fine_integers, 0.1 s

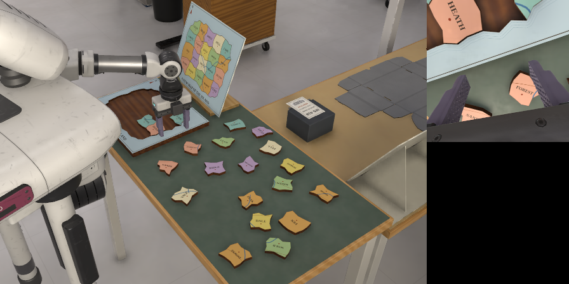R 671 133 57, 0 0 -100, 93 -36 0, 75. Base. Camera -172 -760 973, 59 51 -62, 65 -76 -1
67110,13317,5698,-25884,-17779,56,7514,0,0,0

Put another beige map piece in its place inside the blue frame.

66726,7318,5698,-25806,-17892,56,7513,-12,6,0
